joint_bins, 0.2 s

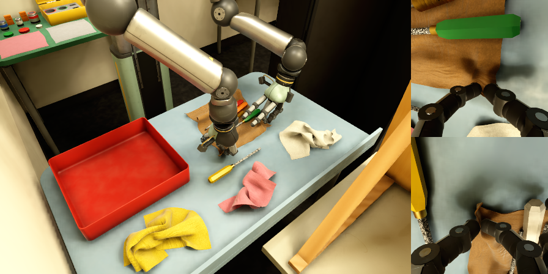R joints 66 6 -116 55 -50 11 -44, 498 -21 28, -17 20 -96, -98 -14 15, 0, tips 0 -8 145, 23 78 145, 0 8 148, -23 77 146. L joints 14 -4 28 69 -78 -83 -41, 480 194 31, -1 -32 -95, 5 95 -32, 1, tips 0 14 145, 23 -102 129, 0 -5 147, -23 -101 131. Torso joints 916. Base. Camera 974 -440 714, -58 41 -70, 60 80 -2

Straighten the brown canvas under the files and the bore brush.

128 128 128 127 128 128 128 1 128 128 128 128 128 128 128 128 128 128 128 128 116 119 126 148 139 119 118 1 128 127 128 128 128 128 128 128 128 128 128 128 128 128 128 128
